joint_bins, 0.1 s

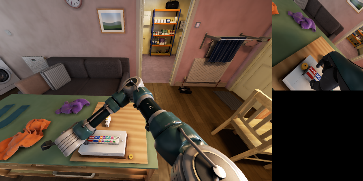R joints 86 20 -108 111 47 -94 123, 488 8 937, 0 -1 -100, 90 -44 0, 24, tips 15 20 124, 16 75 126, 6 44 74, -10 40 66, -22 39 59. Torso joints 757. Base. Camera 121 -56 1490, 61 -49 -62, -63 -78 0

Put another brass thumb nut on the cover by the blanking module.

132 139 121 140 118 145 111 64 128 128 128 128 128 128 128 128 128 128 128 128 128 128 128 129 128 128 128
